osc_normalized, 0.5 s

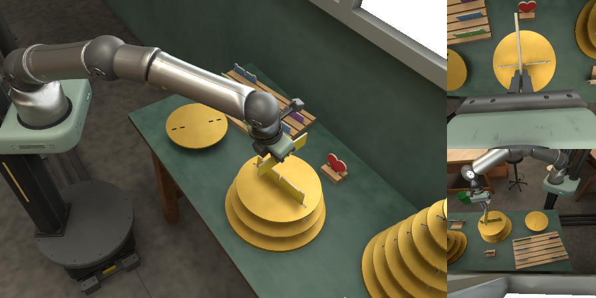R 722 -277 252, 27 22 -94, 62 -79 0, 4. Base. Camera 563 -940 1054, 2 65 -76, 100 -3 0

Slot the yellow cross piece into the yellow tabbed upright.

[0.016, -0.035, -0.017, 0.002, 0.003, 0.027, 0.99, 0.000, 0.000, 0.000]
